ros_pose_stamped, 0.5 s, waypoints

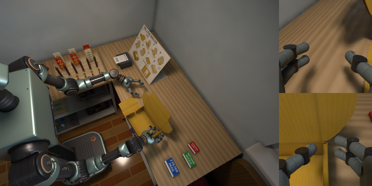R 639 -206 103, 81 15 -56, 18 -98 0, 27, tips 0 -22 145, 12 22 147, -12 22 147. L 666 151 77, 66 -66 -36, -75 -56 -36, 57, tips 0 41 145, 12 -34 146, -12 -34 146. Base. Camera 381 -395 1082, 23 45 -86, 92 -39 4
right_pose: {position: {x: 0.6389, y: -0.2055, z: 0.1031}, orientation: {x: -0.879, y: -0.080, z: -0.467, w: 0.045}}
right_gripper: {position: 0.0274}
right_thumb: {thumb_x: 0.0000, thumb_y: -0.0225, thumb_z: 0.1451}
right_index: {index_x: 0.0115, index_y: 0.0221, index_z: 0.1469}
right_middle: {middle_x: -0.0115, middle_y: 0.0219, middle_z: 0.1470}
left_pose: {position: {x: 0.6656, y: 0.1511, z: 0.0774}, orientation: {x: 0.686, y: -0.459, z: 0.554, w: 0.108}}
left_gripper: {position: 0.0574}
left_thumb: {thumb_x: 0.0000, thumb_y: 0.0407, thumb_z: 0.1452}
left_index: {index_x: 0.0115, index_y: -0.0339, index_z: 0.1465}
left_middle: {middle_x: -0.0115, middle_y: -0.0339, middle_z: 0.1463}
base: {forward: 0.0000, left: 0.0000, turn_left: 0.000}

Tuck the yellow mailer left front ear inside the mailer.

right_pose: {position: {x: 0.6367, y: -0.2112, z: 0.1030}, orientation: {x: -0.879, y: -0.079, z: -0.468, w: 0.047}}
right_gripper: {position: 0.0269}
right_thumb: {thumb_x: 0.0000, thumb_y: -0.0226, thumb_z: 0.1451}
right_index: {index_x: 0.0115, index_y: 0.0220, index_z: 0.1470}
right_middle: {middle_x: -0.0115, middle_y: 0.0218, middle_z: 0.1470}
left_pose: {position: {x: 0.6634, y: 0.1455, z: 0.0801}, orientation: {x: 0.686, y: -0.460, z: 0.554, w: 0.106}}
left_gripper: {position: 0.0572}
left_thumb: {thumb_x: 0.0000, thumb_y: 0.0377, thumb_z: 0.1452}
left_index: {index_x: 0.0115, index_y: -0.0369, index_z: 0.1465}
left_middle: {middle_x: -0.0115, middle_y: -0.0369, middle_z: 0.1463}
base: {forward: -0.0481, left: -0.1165, turn_left: 0.115}
